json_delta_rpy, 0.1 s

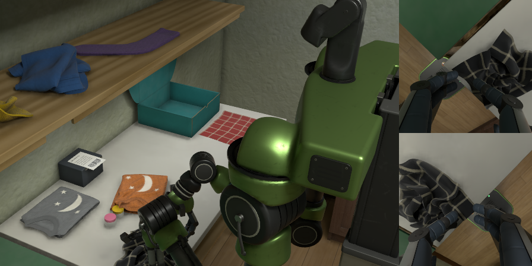R 416 -52 69, 0 0 -100, -68 -73 0, 28, tips 0 -23 145, 12 22 146, -12 22 146. L 415 84 68, 0 0 -100, 71 -71 0, 27, tips 0 22 145, 12 -22 146, -12 -22 146. Base. Camera -134 902 1040, 40 -77 -49, -88 -47 3

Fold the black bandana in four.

{"right": {"position": {"x": 0.1, "y": 1.1, "z": -5.0}, "grip": 0.20, "thumb": {"thumb_x": 0.0, "thumb_y": 4.2, "thumb_z": 0.0}, "index": {"index_x": 0.0, "index_y": -3.2, "index_z": 0.0}, "middle": {"middle_x": 0.0, "middle_y": -3.2, "middle_z": 0.0}}, "left": {"position": {"x": 0.0, "y": -0.2, "z": -5.4}, "grip": 0.17, "thumb": {"thumb_x": 0.0, "thumb_y": 5.5, "thumb_z": 2.0}, "index": {"index_x": 0.0, "index_y": -4.8, "index_z": 1.0}, "middle": {"middle_x": 0.0, "middle_y": -4.8, "middle_z": 1.0}}}
